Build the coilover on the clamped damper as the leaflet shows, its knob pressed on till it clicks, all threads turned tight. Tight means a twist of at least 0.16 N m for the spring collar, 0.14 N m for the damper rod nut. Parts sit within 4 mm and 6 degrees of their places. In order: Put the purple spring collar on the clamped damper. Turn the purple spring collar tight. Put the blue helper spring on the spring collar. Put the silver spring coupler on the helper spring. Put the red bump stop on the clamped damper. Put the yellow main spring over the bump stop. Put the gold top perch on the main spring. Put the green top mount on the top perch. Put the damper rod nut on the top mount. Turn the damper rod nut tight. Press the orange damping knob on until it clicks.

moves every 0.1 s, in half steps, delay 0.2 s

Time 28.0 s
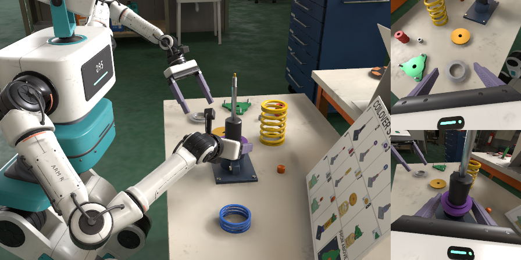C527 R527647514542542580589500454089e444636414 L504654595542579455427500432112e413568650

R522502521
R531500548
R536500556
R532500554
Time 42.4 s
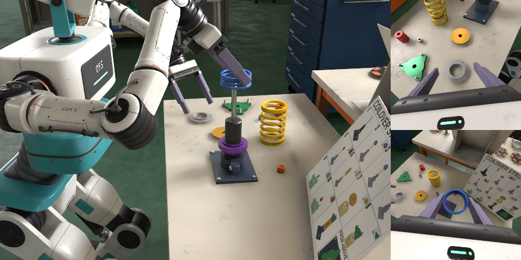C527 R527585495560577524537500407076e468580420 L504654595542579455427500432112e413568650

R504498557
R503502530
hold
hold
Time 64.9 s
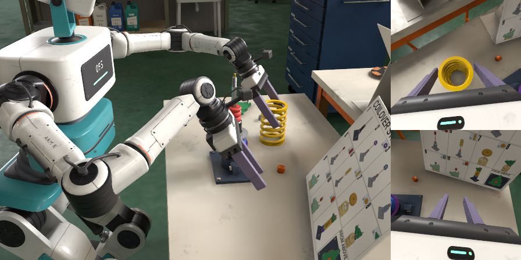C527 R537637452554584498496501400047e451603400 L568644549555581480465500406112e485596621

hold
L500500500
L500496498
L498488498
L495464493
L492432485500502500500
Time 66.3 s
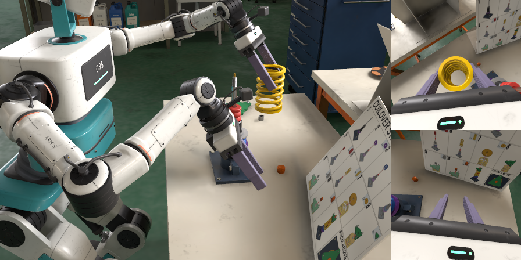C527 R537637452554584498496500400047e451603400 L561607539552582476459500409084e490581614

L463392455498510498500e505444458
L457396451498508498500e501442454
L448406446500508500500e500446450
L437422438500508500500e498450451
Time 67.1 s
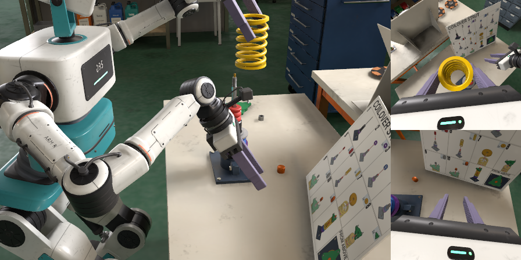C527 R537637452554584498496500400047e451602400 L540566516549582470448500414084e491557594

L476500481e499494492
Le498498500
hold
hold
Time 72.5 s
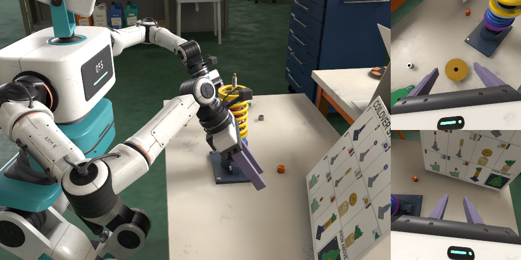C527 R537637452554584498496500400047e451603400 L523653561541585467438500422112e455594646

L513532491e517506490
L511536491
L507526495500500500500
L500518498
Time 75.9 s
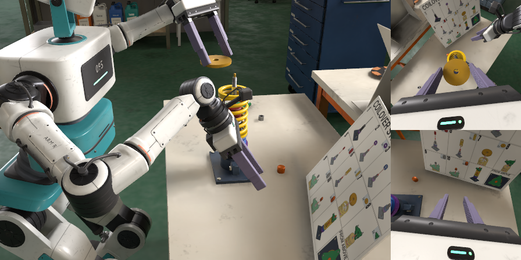C527 R537637452554584498496500400047e451603400 L516584520539585465433500426085e489565609

hold
hold
L507500495
L516502488
L529504475
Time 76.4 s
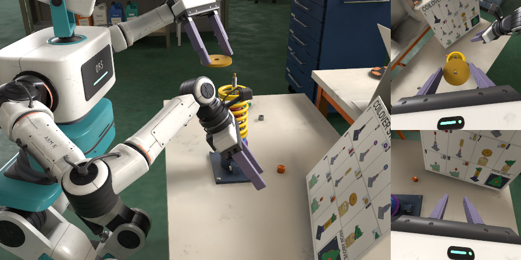C527 R537637452554584498496500400047e451603400 L516584519539585465433500426085e489565608

L538504466
L538506464
L536508468
L525514479
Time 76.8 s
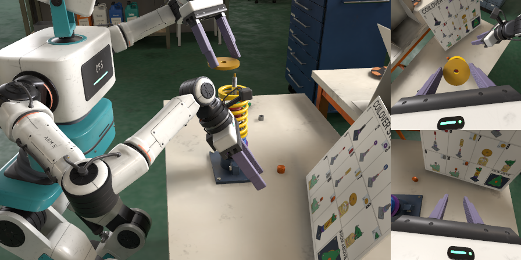C527 R537637452554584498496500400047e451603400 L522584514539585465433500426085e491565603

L514520487
L504524496
L500528500
L500532500
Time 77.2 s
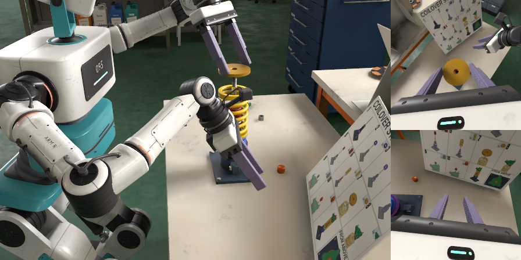C527 R537637452554584498496500400047e451603400 L528588509539585465433500426085e493566598

L500532500
L500530500
L500524500
L498520500
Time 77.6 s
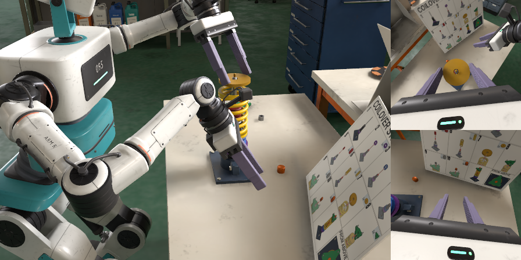C527 R537637452554584498496501400047e451603400 L528595509539585465433500426085e494570600

L500514502
L500510502
L500506500
L500506500
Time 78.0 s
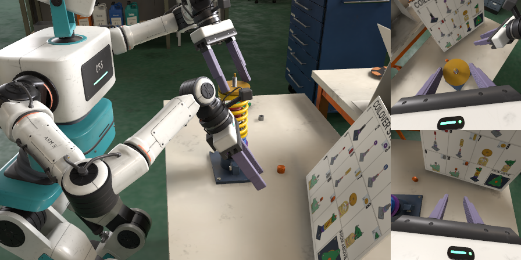C527 R537637452554584498496501400047e451603400 L528600509539585465433500426085e494573601

hold
hold
L500500500500500500517
hold
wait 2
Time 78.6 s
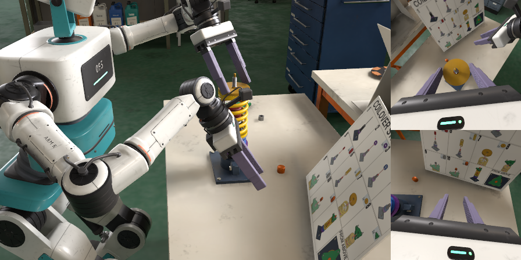C527 R537637452554584498496501400047e451603400 L528600509539585464433500426085e494573601

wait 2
L498498502
L493492505
L484482518
L474472535500498500500
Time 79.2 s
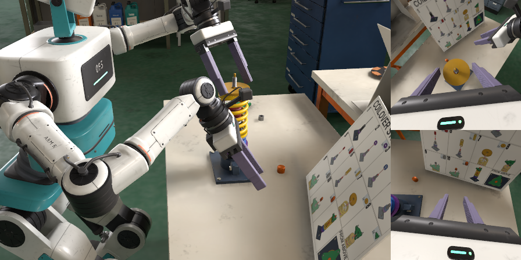C527 R537637452554584498496501400047e451603400 L528600509539585465433500426102e494573601

L469472557500496500526
L469482577500492500500
L477500596500486500500
L490520608500480500500
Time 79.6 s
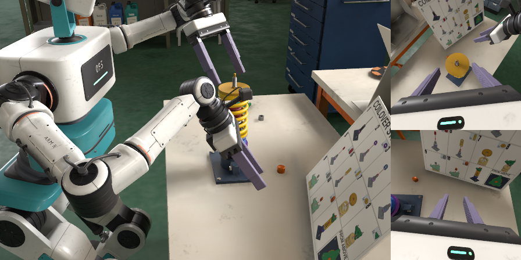C527 R537637452554584498496501400047e451603400 L522595517540585465434500425102e491571608

L499538611502476500500
L507546610502474500500
L514552608500474500500
L518558607500472500500e426528566
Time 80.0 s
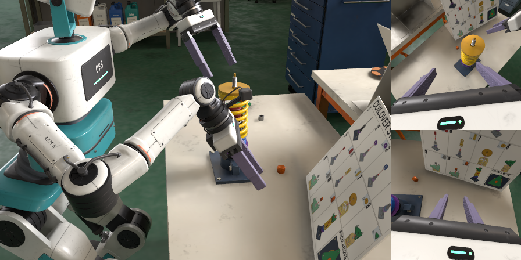C527 R537637452554584498496501400047e451603400 L519599540546584471445500416128e481576626

L520560603500470500500e425524558
L523562601500470500500e428524546
L525564599500470500500e429520540
L527566598500470500500
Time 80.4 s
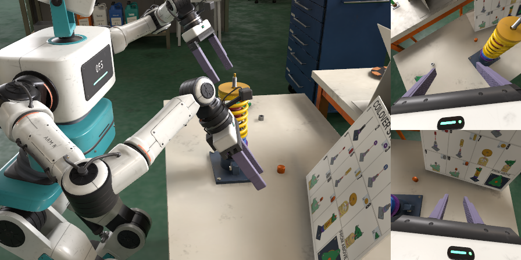C527 R537636452554584498496501400047e451602400 L523611563551584481465500406128e464583641

L527568596500472498500
L527570594502474498500
L530570592502476498500
L532572588500478498500
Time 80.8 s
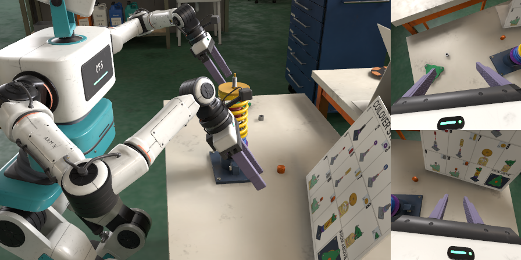C527 R537637452554584498496501400047e451603400 L529626585555583492487499401128e448587649

L533574578500482500500
L533570566500488500500
L529558550500494498500
L519540530
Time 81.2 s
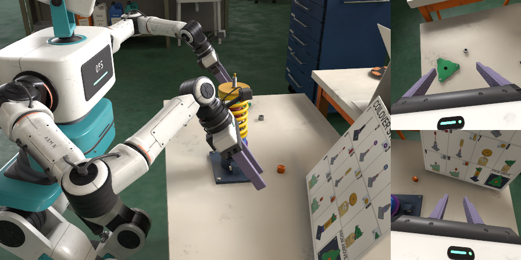C527 R536636452554584498496501400047e451603400 L536643605555583502503500400128e441588651

L511520513
L506508505
hold
hold
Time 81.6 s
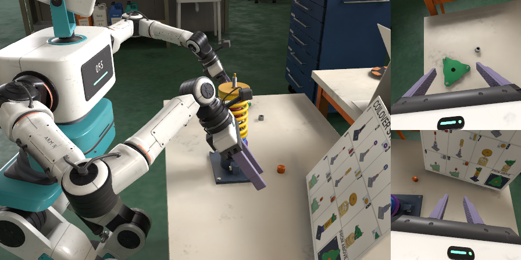C527 R537637452554584498496501400047e451603400 L541652612556583503506500400128e441589651

hold
hold
hold
L500498498
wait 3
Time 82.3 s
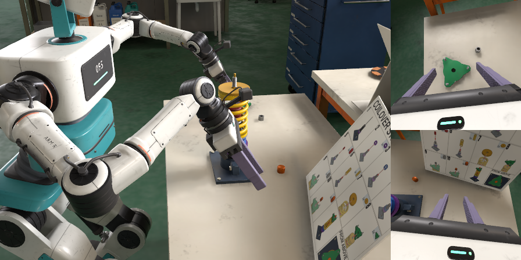C527 R537637452554584498496500400047e451603400 L541652612556583503506500400128e441589651

L506512501500498500500
L512524499
L514536500
L512542501
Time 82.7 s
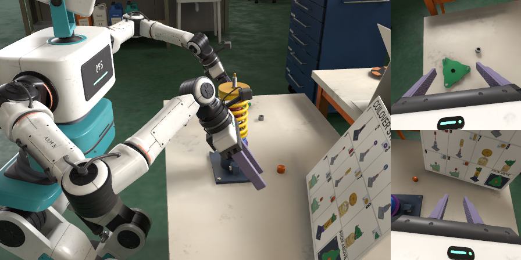C527 R536637452554584498496501400047e451603400 L542654612556583504506500400128e442589651

L506534501
L500522500
L500510500
hold
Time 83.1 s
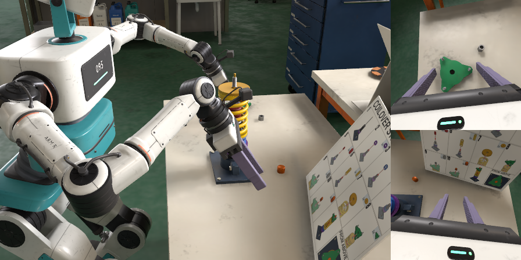C527 R537637452554584498496500400047e451603400 L544662612556583504507500400128e445591650

hold
hold
L500500500500500500467
hold
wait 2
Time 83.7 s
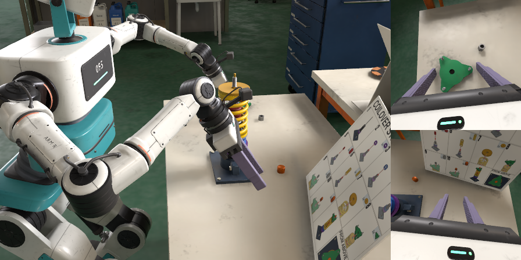C527 R537637452554584498496501400047e451603400 L544662612556583504507500400128e445591650

hold
hold
L498494500
L498486498
L495468487
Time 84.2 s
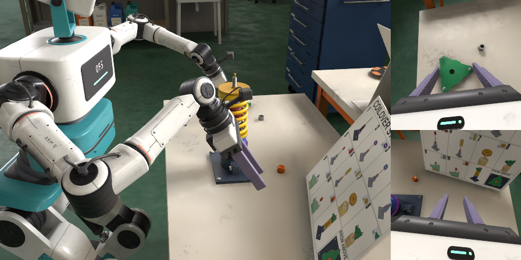C527 R537637452554584498496500400047e451603400 L544662612556583504507500400105e445591650

L487446474500502500500
L479428459500506500500
L470416442500510500500
L464414429500512500500
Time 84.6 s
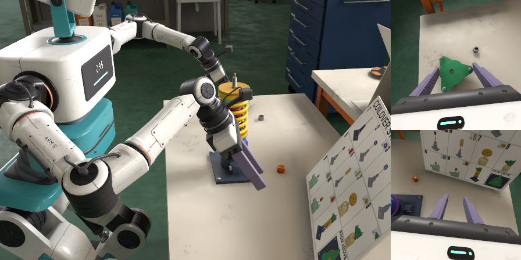C527 R537637452554584498496500400047e451603400 L542654608556583503505500400105e444590651

L463416423500514500500
L461418419500516500500
Re500500500 L459420415500518500500e538488486
L462422413500518500500
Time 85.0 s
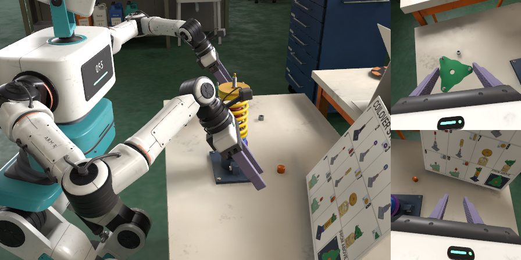C527 R537637452554584498496500400047e451603400 L534635593556583498496500400105e445589650

L462424411500518500500
L462428409500520500500
L462428407500520500500
L465428405500518500500
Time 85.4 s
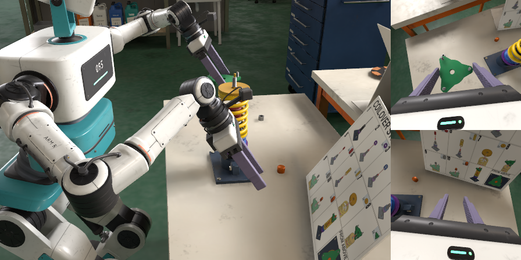C527 R537637452554584498496500400047e451603400 L525618573555583490482500402105e456586646

L465430403500518500500e573454440
L467432402498518500500
L469434400498516500500
L474438396500516500500
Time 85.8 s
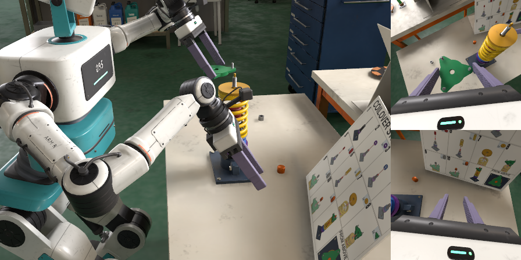C527 R537637452554584498496500400047e451603400 L517603553553583483469500405105e472579634

L480442395500514500500e549444409
L486452398498510500500e528436419
L493462405498508498500e517440423
L499472421e514460433
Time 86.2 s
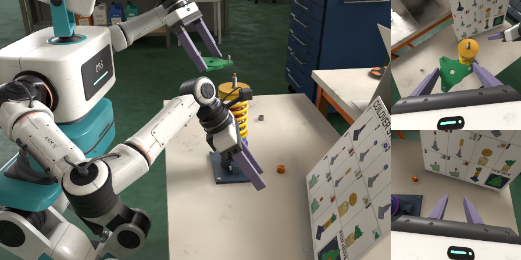C527 R537637452554584498496500400047e451603400 L511590530550584477459500409105e486566615

L504484446
L505492470
hold
hold
